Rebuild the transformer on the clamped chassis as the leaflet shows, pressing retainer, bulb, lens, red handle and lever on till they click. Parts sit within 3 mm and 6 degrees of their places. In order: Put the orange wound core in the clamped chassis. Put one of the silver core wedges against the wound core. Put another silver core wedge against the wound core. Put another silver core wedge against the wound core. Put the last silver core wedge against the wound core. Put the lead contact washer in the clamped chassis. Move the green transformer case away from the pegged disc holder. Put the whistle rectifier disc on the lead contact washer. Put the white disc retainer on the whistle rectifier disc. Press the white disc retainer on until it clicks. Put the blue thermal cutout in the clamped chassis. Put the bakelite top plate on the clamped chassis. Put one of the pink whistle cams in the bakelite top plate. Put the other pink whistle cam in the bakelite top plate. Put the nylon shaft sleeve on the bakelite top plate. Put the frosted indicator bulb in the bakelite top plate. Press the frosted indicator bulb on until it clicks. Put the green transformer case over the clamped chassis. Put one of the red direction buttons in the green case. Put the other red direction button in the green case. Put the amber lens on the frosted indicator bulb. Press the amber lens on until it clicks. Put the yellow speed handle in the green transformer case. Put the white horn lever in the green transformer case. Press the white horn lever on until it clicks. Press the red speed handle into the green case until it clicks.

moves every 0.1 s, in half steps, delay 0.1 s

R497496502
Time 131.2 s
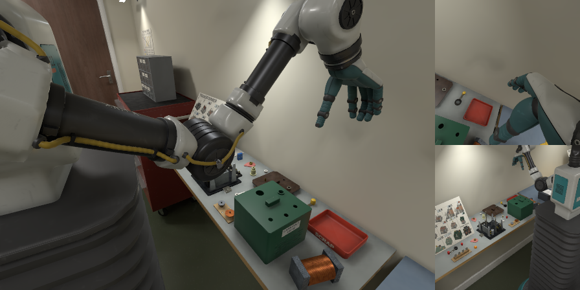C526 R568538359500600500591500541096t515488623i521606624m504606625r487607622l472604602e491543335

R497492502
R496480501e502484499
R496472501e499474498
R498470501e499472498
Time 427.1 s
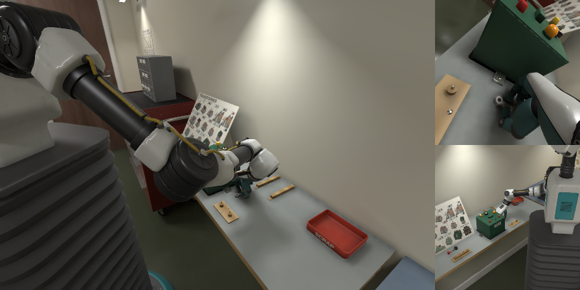C526 R520632405499600500460500592001t518535606i519559608m506543574r490540567l479539559e482551331

Rt500501500i500495500
Rt500497500i499500500
Rt500501498i500498498m500500499r500500499l500500499
Rt501505497i501496497m500500497r500500497l500500498
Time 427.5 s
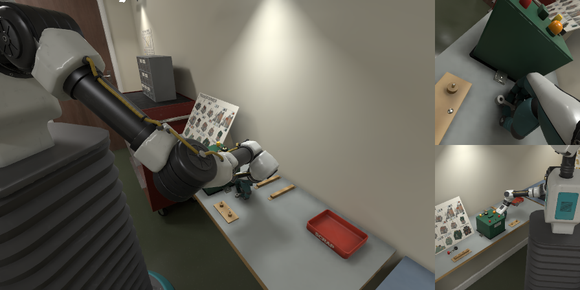C526 R520632405500600500460500592000t517534607i519556608m506543574r490540566l479539559e482551331

Rt501508496i502492496l500500497
Rt501506497i501493497m500500497r500500497
Rm500500497r500500497l501500497
R498490501t501507497m500500497r500500497
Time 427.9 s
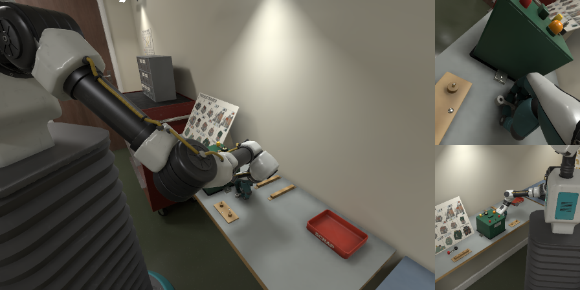C526 R520632405500600500460500592000t518536605i519555607m506543571r490540563l479539557e482551331

R498482501m500500497r500500497l500501498
R498478501m500500497r500500497l500500498
R497478500
R497486500m500500497r500501498l500501498
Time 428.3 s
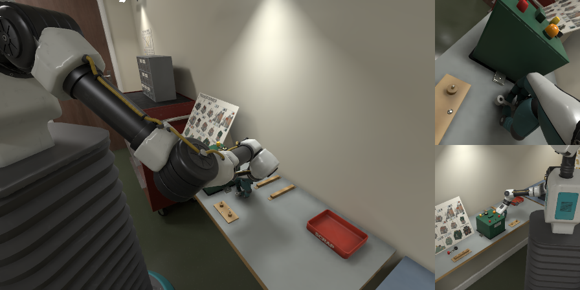C526 R520630405500600500460500592000t518536606i519555608m507543567r490540559l479540553e483549329

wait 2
Rm500501498r499501499l500501499
hold
R498496501
Ri502493496m500501500r500501499
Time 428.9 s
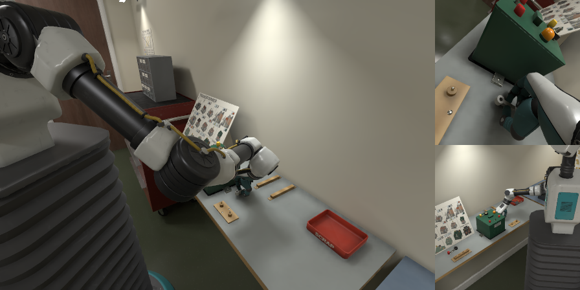C526 R520629405500600500460500592000t518536606i519555608m507544563r490542557l478541551e483549329

R500496503
hold
hold
hold
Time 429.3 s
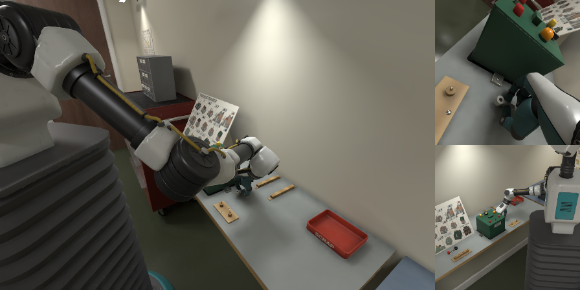C526 R520629405500600500460500592000t518536606i521554608m507545563r490542556l478541551e483549330

R497492500500508500500
R497488500500518500500
R499482498500532500500
R497476500502546499500
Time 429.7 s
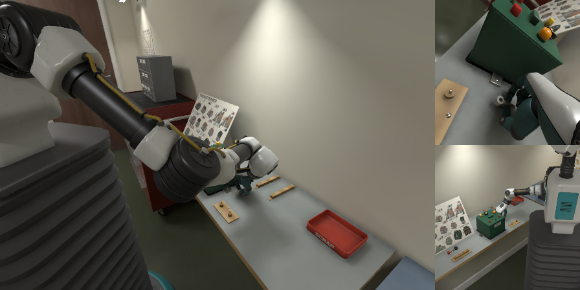C526 R520628405499600500468500595000t518536606i521554608m507545563r490542556l478541551e484547325

R494470499502554499500
R493470500503556500500
R494470502503556500500
R494472502503552500500
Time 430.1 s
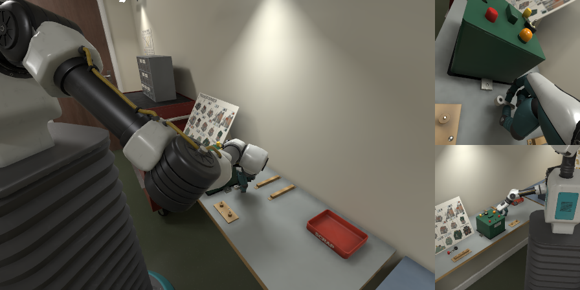C526 R520623405500600501500499600000t518536606i521554608m507545563r490542556l478541551e483544317

R494476502503542500500
R497484502502530499500
R497490502500516500500
R498496501500506500500
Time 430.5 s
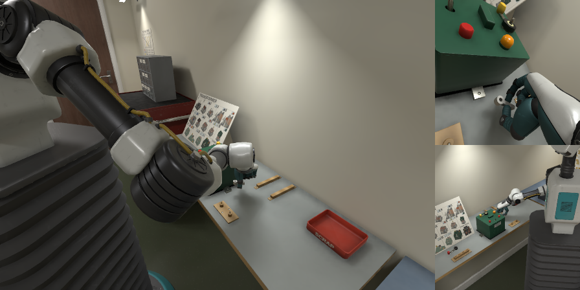C526 R519618405501600503530497595000t518536606i521554608m507545563r490542556l478541551e480544312

R498498501
hold
hold
hold
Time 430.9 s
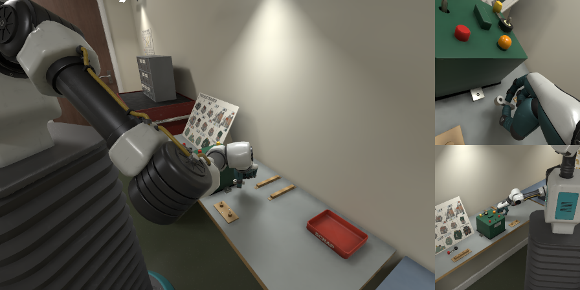C526 R519618405501600503531497595000t518536606i521554608m507545563r490542556l478541551e480544312

hold
hold
R497498502
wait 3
B501502498
B503508490
